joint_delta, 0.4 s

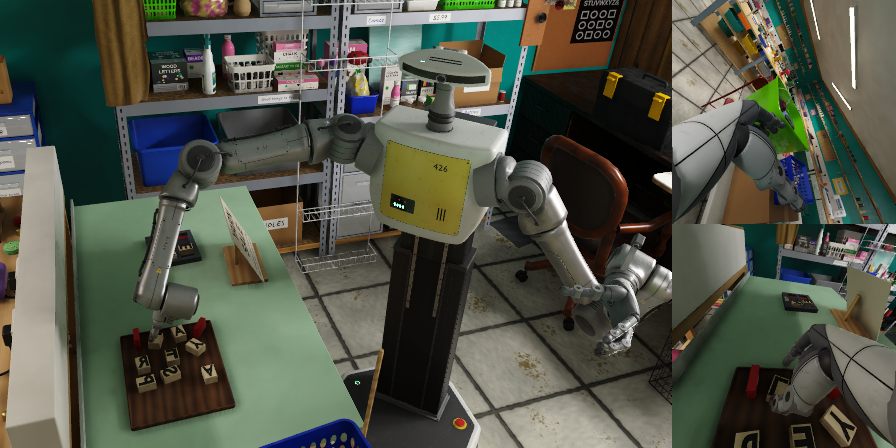R joints 74 59 -111 68 -96 86 8, 551 -533 63, 18 -38 -91, -89 -45 0, 32, tips 13 17 134, 16 85 136, 7 47 80, -11 43 71. L joints -3 36 50 128 -109 60 -88, 484 438 468, 74 -67 12, -67 -70 24, 104, tips 9 10 133, 25 -112 135, 6 -113 135, -11 -113 131. Torso joints 789. Base. Camera 1507 389 1199, -77 -35 -53, -44 90 6

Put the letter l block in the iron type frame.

R487485496481499486496501t499500501i500500500m500500500r500500499 L499499500500500499499500 B500500500
